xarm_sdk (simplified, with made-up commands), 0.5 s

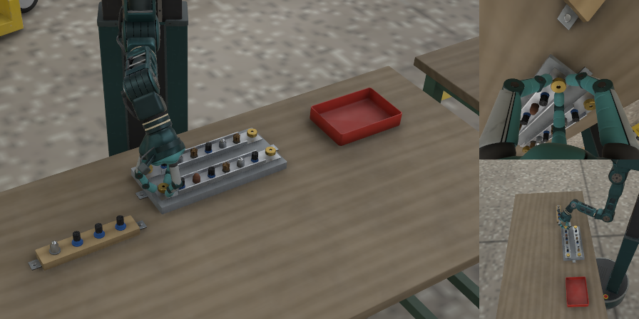R 409 45 47, -1 0 -100, -82 -57 1, 27, tips 0 -22 152, 19 11 152, -19 11 152. Base. Camera 1784 60 1229, -77 9 -63, 8 100 4
arm.set_servo_cartesian([408.8, 44.9, 46.5, 179.5, 0.2, -54.9])
arm.set_gripper_position(156)
arm.move_thumb(0.0, -21.8, 152.3)
arm.move_index(18.6, 10.7, 151.6)
arm.move_middle(-19.4, 11.2, 152.5)
base.move(0.0, 0.0, 0.0)

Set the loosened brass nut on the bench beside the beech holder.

arm.set_servo_cartesian([410.0, 45.8, 47.0, 180.0, 0.3, -64.2])
arm.set_gripper_position(38)
arm.move_thumb(0.0, -13.1, 150.7)
arm.move_index(10.9, 6.8, 149.8)
arm.move_middle(-10.0, 5.8, 150.1)
